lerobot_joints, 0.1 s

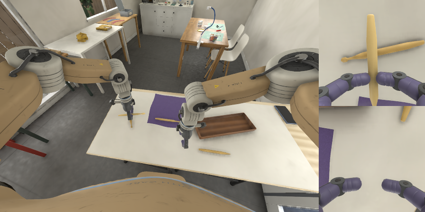R joints 93 2 -118 98 -63 -1 -4, 325 -86 52, 0 0 -100, -98 -17 0, 26, tips 0 -22 130, 0 21 130. L joints 90 17 -115 74 -66 6 -20, 443 206 51, 0 0 -100, 98 18 0, 7, tips 0 14 130, 0 -10 130. Torso joints 614. Base. Camera 93 8 599, 62 6 -78, 9 -100 0
{"right_j1.pos": 93.3, "right_j2.pos": 1.5, "right_j3.pos": -117.5, "right_j4.pos": 98.4, "right_j5.pos": -62.6, "right_j6.pos": -1.0, "right_j7.pos": -4.1, "right_grip.pos": 21, "right_thumb_x.pos": 0.0, "right_thumb_y.pos": -22.1, "right_thumb_z.pos": 130.2, "right_index_x.pos": 0.0, "right_index_y.pos": 21.0, "right_index_z.pos": 130.3, "left_j1.pos": 89.9, "left_j2.pos": 16.5, "left_j3.pos": -114.7, "left_j4.pos": 74.3, "left_j5.pos": -65.8, "left_j6.pos": 6.1, "left_j7.pos": -20.5, "left_grip.pos": 5, "left_thumb_x.pos": 0.0, "left_thumb_y.pos": 13.7, "left_thumb_z.pos": 129.7, "left_index_x.pos": 0.0, "left_index_y.pos": -9.8, "left_index_z.pos": 130.0, "t1.pos": 613.9, "forward.pos": 0.0, "left.pos": 0.0, "turn_left.pos": 0.0}

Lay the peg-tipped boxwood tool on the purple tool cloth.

{"right_j1.pos": 93.3, "right_j2.pos": 1.5, "right_j3.pos": -117.5, "right_j4.pos": 98.4, "right_j5.pos": -62.7, "right_j6.pos": -1.0, "right_j7.pos": -4.1, "right_grip.pos": 21, "right_thumb_x.pos": 0.0, "right_thumb_y.pos": -22.0, "right_thumb_z.pos": 130.2, "right_index_x.pos": 0.0, "right_index_y.pos": 21.4, "right_index_z.pos": 130.2, "left_j1.pos": 89.9, "left_j2.pos": 16.5, "left_j3.pos": -114.7, "left_j4.pos": 74.3, "left_j5.pos": -65.8, "left_j6.pos": 6.1, "left_j7.pos": -20.5, "left_grip.pos": 0, "left_thumb_x.pos": 0.0, "left_thumb_y.pos": 9.0, "left_thumb_z.pos": 126.9, "left_index_x.pos": 0.0, "left_index_y.pos": -3.9, "left_index_z.pos": 127.5, "t1.pos": 613.9, "forward.pos": 0.0, "left.pos": -7.3, "turn_left.pos": -1.0}
